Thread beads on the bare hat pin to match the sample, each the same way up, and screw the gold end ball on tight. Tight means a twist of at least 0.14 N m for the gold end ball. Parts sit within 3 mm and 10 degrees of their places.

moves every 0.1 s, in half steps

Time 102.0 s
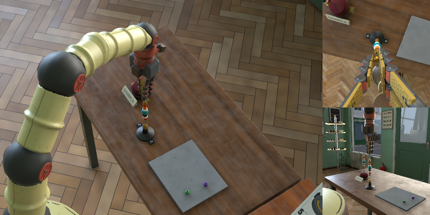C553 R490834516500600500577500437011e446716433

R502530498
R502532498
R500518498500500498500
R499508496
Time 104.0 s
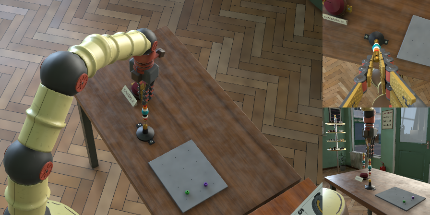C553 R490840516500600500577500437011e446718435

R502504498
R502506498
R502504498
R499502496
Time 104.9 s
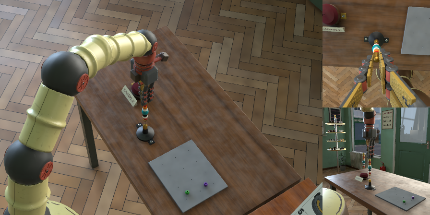C553 R491841516500600500554500416011e447719435

R500500498500616500500
R500500498500616500500
R500500498500616500500
R502500498500618500500
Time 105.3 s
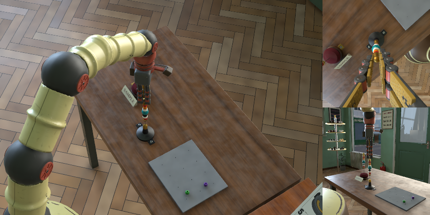C553 R491841516500600500474500403011e447719435

R502500498500618500500
R502500498500616500500
R501500496500616500500
R499500496500616500500
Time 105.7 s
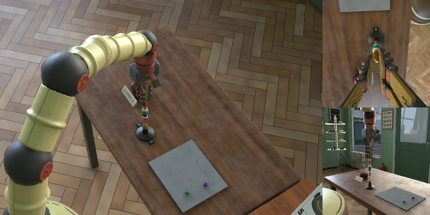C553 R491841516500600500411500455011e447719435

R499500496500616500500
R499500496500618500500
R499500496500618500500
R499500496500616500500
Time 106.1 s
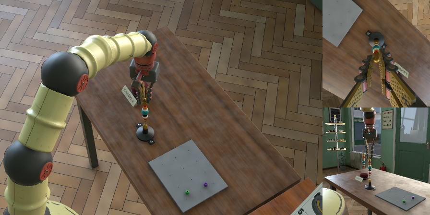C553 R491841515501600500407501536011e447719435

R499500496500616500500
R499500496500616500500
R499500496500616502500
R499500496500618500500
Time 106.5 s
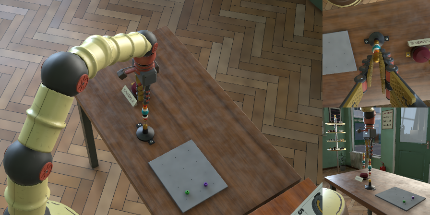C553 R491842515500600500464500593011e447719435

R499500496500618500500
R499500496500616500500
R499500496500616500500
R499500496500616500500
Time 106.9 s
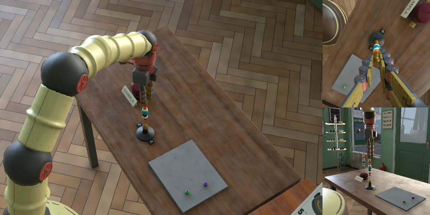C553 R491842515500600500546500589011e447719435

R497500496500618500500
R498500498500618500500
R498500498500616500500
R500500498500616500500
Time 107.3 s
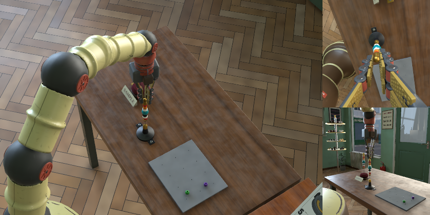C553 R490842515500600500597500526011e447719435

R500500498500610500511
R500500498500570500500
R500500498500528500500
hold
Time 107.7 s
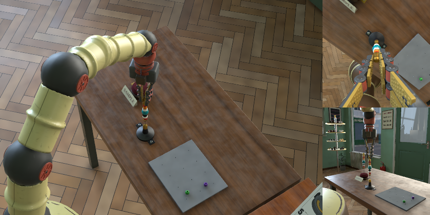C553 R490842515500600500597500474011e447719435

hold
hold
hold
hold
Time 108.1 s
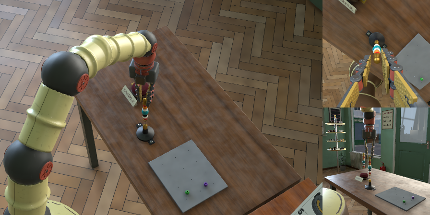C553 R490842516500600500596500474022e447719435

R499496494500492500500
R499496496500454500500
R501494496500412500500
R501494496500388500500
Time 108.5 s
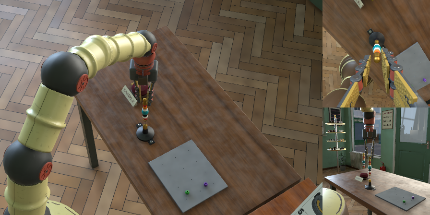C553 R490842515500600500600500506022e447719435

R501494496500384502500
R499496496500384502500
R502496498502386500500
R502498498502386500500
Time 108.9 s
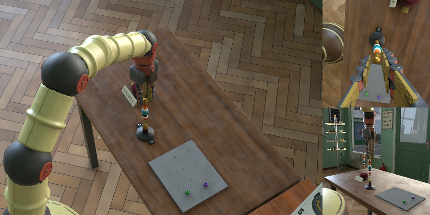C553 R490842515500600500563500578022e447719435

R501496496500384500500
R501496496500384500500
R502496498500384502500
R501498496500386502500
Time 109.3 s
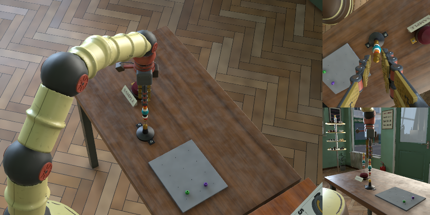C553 R491842515500600500484500599022e447719435

R502498498500386500500
R502496498502384500500
R500496498502384500500
R499496496500384500500
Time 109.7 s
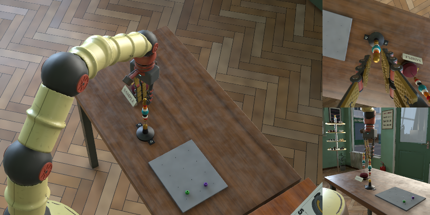C553 R491842515500600500416500554022e447719435

R500496498500384500500
R502496498500384500500
R502498498500386500500
R500498498500386502500
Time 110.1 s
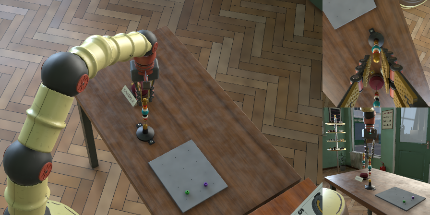C553 R491842515500600500403500474022e447719435

R500496498502384502500
R502496498502384500500
R499496496502384500500
R499496496500386500500
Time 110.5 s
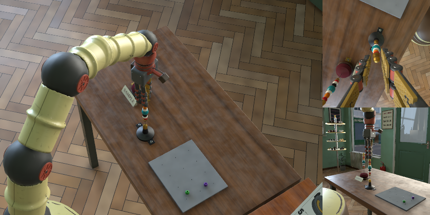C553 R491842516500600500455500411022e447719435

R500496498500386500500
R500498498502384500500
R500498498502384502500
R499496496500384500500
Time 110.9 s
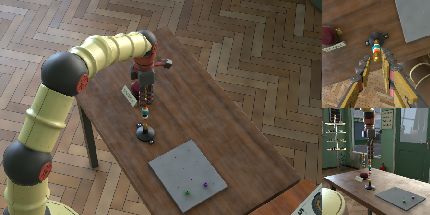C553 R490842516500600500536500407022e447719435

R499496496500392500500
R499496496500432500500
R501496496500474500500
hold
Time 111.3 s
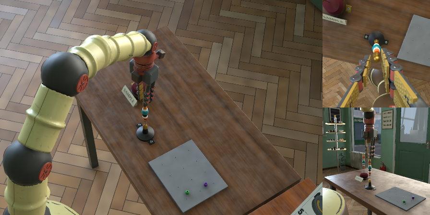C553 R490842516500600499577499437022e447719435

R500496498502500500478
R500498498
hold
hold
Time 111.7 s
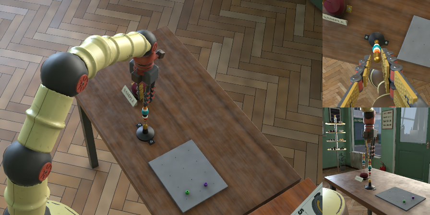C553 R490842516501600500578500437022e447719435

R501496496
Re511498514
hold
hold
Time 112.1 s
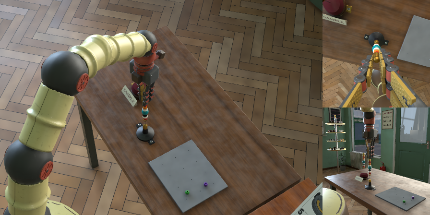C553 R490842516500600500578500437012e447718435

hold
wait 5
R499494496
hold
hold
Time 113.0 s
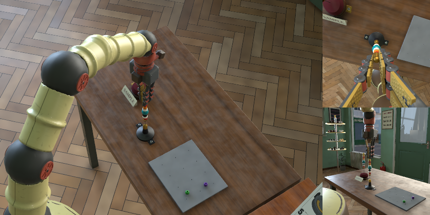C553 R490842516501600500577500437012e447718435

R499494496500548500500
R499494496500594500500
R501494496500614500500
R501494496500614502500
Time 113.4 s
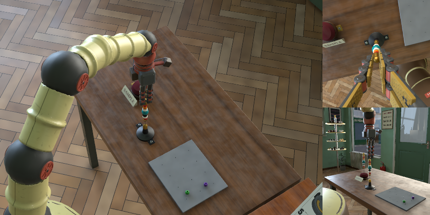C553 R491842516501600500525500403012e447718435

R501494496500616502500
R499494496498616500500
R499494496498616500500
R499494496498616500500
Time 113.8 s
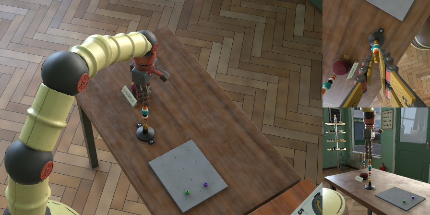C553 R491842516500600500444500417012e447718435

R499494496500616500500
R499494496500614500500
R499494496500614500500
R499494496500616500500
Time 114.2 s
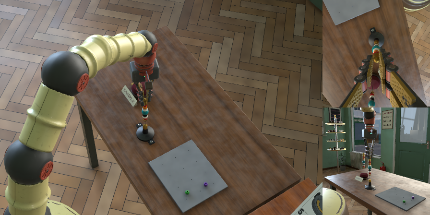C553 R491842515501600500401501485012e447718435

R499494496500616502500
R499494496500616502500
R499494496500616500500
R499494496500616500500
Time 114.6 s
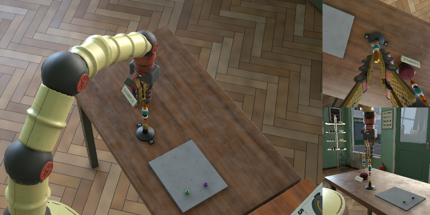C553 R491842515501600500423500564012e447718435

R499494496500614500500
R499494496500614500500
R499494496500616500500
R499494496500616500500
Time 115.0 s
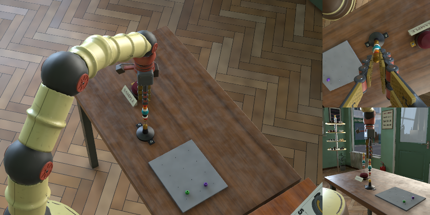C553 R491842515501600500496500600012e447718435

R499494496500616500500
R499494496500616500500
R499494496500616500500
R499494496500614500500
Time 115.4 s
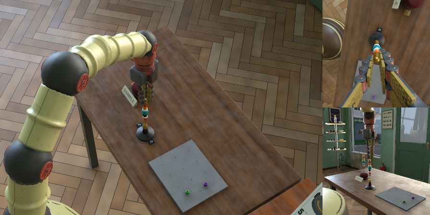C553 R490842515500600500571500570012e447718435

R500494498500614500500
R500494498500616500500
R500494498500616500500
R500494498500608500510
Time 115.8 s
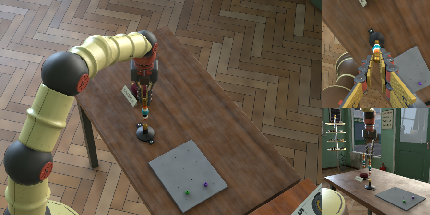C553 R490842515500600500600500494012e447719435

R499494496500568500500
R499494496500526500500
hold
hold
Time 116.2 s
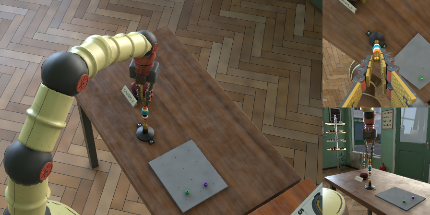C553 R490841515500600500597500474017e447718435

hold
hold
hold
R502498498500492500500
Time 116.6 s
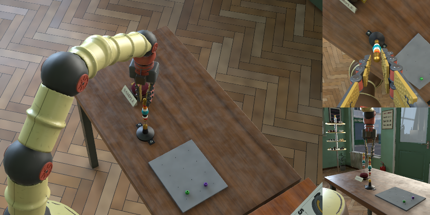C553 R490842515500600500597500475022e447719435

R501496496500454500500
R499496496500412500500
R499496496500390500500
R499498496500386500500
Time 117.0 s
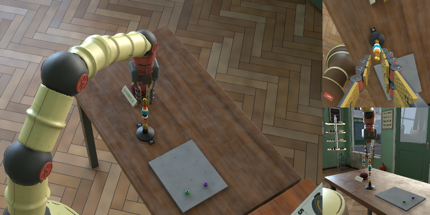C553 R490842515500600500593500536022e447719435

R501498496502384502500
R501496496502384502500
R501496496500384500500
R501496496500384500500
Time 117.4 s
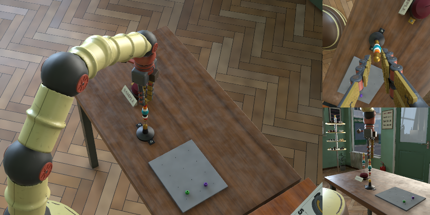C553 R490842515500600500535500594022e447719435

R502496498500386500500
R502496498502386500500
R502496498502384500500
R501496496500384502500
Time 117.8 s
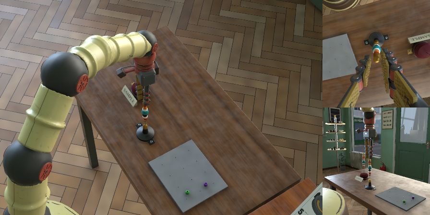C553 R491842515500600500454500589022e447719435

R502496498500384500500
R502498498500386500500
R500496498500386500500
R500496498500384500500
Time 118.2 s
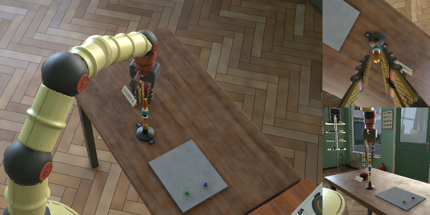C553 R491842515500600500403500526022e447719435

R500496498502384500500
R502498498502384502500
R502496498500384500500
R500496498500386500500
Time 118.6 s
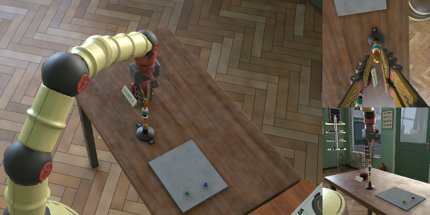C553 R491842515500600500416500445022e447719435

R498496498502386500500
R499498496502384500500
R501496496500384500500
R499496496500384500500
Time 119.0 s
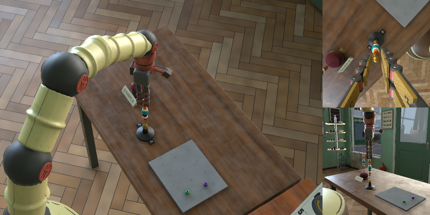C553 R491841515500600500484500401022e447719435

R500496498500386500500
R500498498502386502500
R499496496502384502500
R499496496500392500500
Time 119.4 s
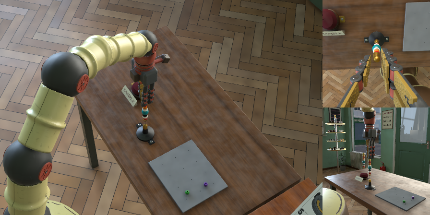C553 R490842515500600500563500422022e447719435

R499496496500432500500
R500498498500474500500
Re506496511
R501496496500500500478
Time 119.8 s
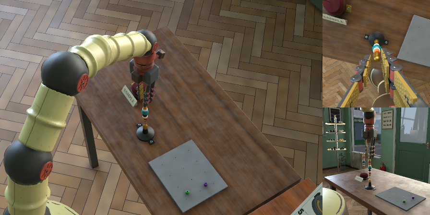C553 R490842516500600500577500437022e447719435

hold
hold
hold
hold
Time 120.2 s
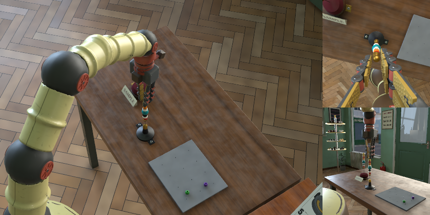C553 R490842515500600499577500437016e447718435

hold
hold
hold
hold
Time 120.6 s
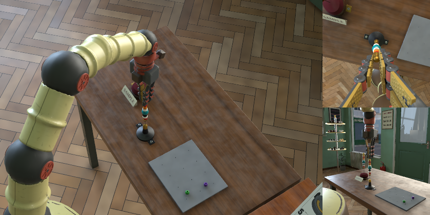C553 R490842516500600500577500436012e447718435

hold
hold
hold
R499496496500546500500
R500498498500592500500
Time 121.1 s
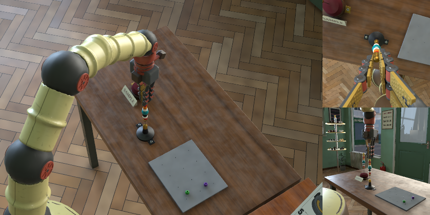C553 R491842516500600500569500428011e447718435

R500498498500614500500
R502498498500616500500
R501498496500616500500
R501498496500616500500
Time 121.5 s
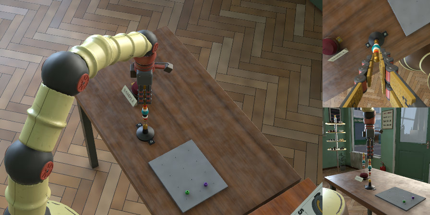C553 R491842516500600500493500400011e447718435

R501498496498616500500
R501498496498614500500
R501498496498614500500
R499498496500616500500
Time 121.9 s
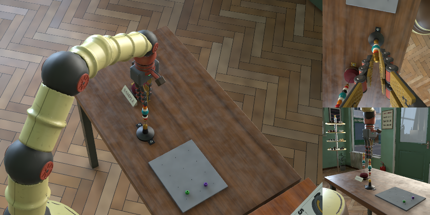C553 R491842516500600500422500438011e447718435

R499498496500616500500
R499498496498616500500
R499498496498616500500
R499498496500616500500
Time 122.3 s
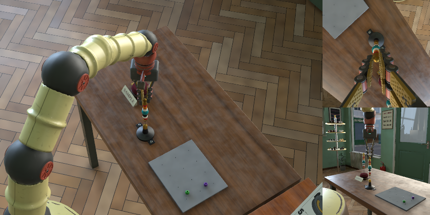C553 R491842515500600500401500517011e447719435

R499498496500614500500
R499498496500614500500
R499498496500616500500
R499498496500616500500
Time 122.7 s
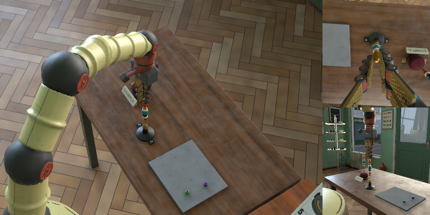C553 R491842515500600500446500584011e447718435

R499498496500616500500
R499498496500616500500
R499498496500616500500
R499498496500614500500
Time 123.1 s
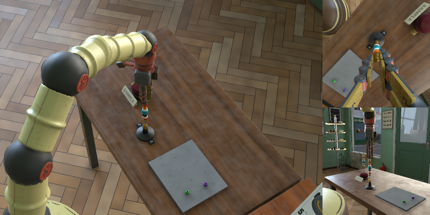C553 R491842515500600500527500596011e447718435

R499498496500614500500
R500498498500616500500
R500498498500616500500
R500498498498616500500
